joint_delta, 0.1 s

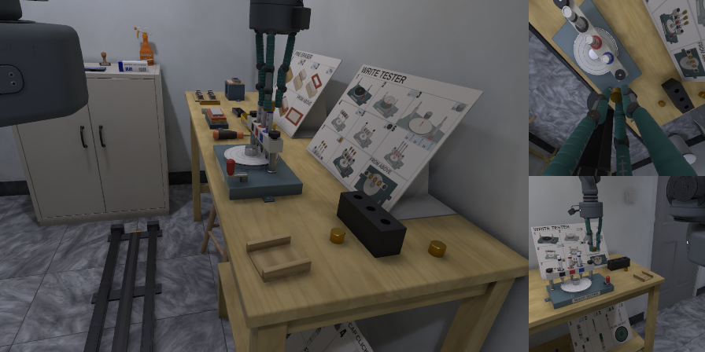R joints -46 67 42 92 -15 55 89, 549 -38 204, 0 0 -100, 82 -57 -1, 25. Torso joints 885. Base. Camera -30 -422 348, 76 50 -42, 58 -82 6

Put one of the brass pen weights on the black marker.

R514425520431486557541494 B500500500
